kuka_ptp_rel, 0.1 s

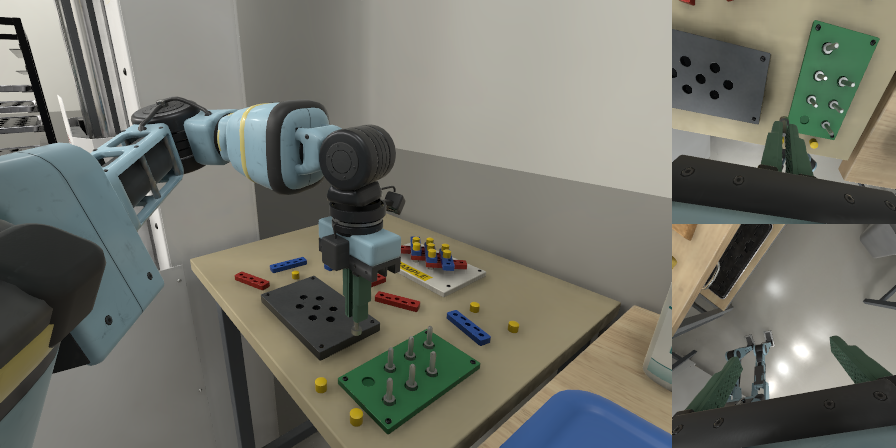R joints 11 126 38 100 -52 99 -150, 416 -378 296, 0 0 -100, 0 -100 0, 110. L joints 43 103 -11 127 104 -87 69, 343 429 95, -1 -1 -100, 58 -82 1, 6. Torso joints 405. Base. Camera 317 -4 388, 0 93 -36, 100 -1 -2

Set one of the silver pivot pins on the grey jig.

R: PTP_REL {A1 -0.03, A2 0.06, A3 0.02, A4 0.02, A5 0.03, A6 -0.03, A7 0.05}
L: PTP_REL {A1 3.36, A2 4.03, A3 -6.16, A4 -1.09, A5 1.61, A6 3.31, A7 -4.55}
L: GRIP(0.3)
